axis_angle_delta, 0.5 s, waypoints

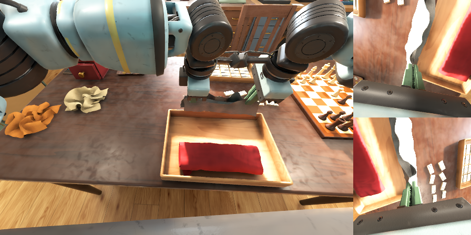R 505 -244 138, 24 -2 -97, 97 -10 24, 2. L 523 -72 137, 24 -2 -97, -96 10 -24, 2. Base. Head -3 52. Camera 224 -4 425, 61 -3 -79, -5 -100 0

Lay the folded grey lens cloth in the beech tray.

right position: -1.6 0.1 -6.7; rotation: -0.09 -1.00 0.01 25.4; gripper: 0.1
left position: -1.6 0.1 -6.7; rotation: -0.10 -1.00 0.00 25.7; gripper: 0.1
